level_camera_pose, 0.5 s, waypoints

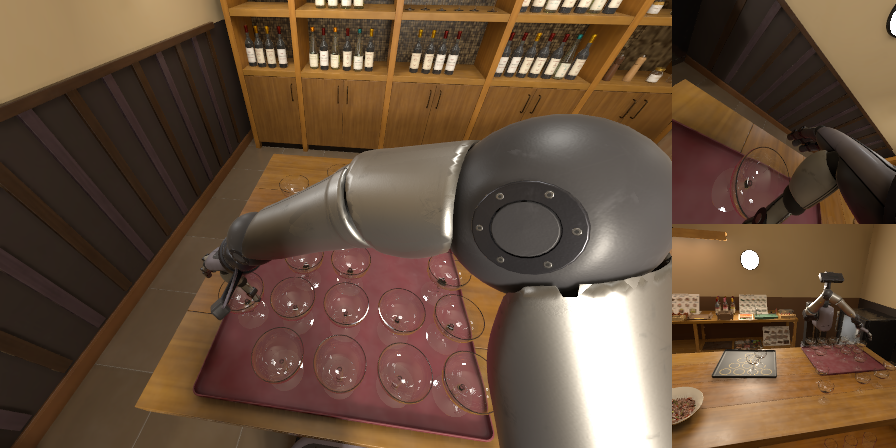R -196 434 254, 0 100 0, -88 0 47, 81, tips 12 -19 99, 18 97 100, 4 98 101, -10 98 97. Base. Camera 1497, 0 72 69, 100 0 0
R451609314500600500412500547081t500500500i500500500m500500500r500500500 B500500500

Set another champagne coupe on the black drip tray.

R452617314i500501500
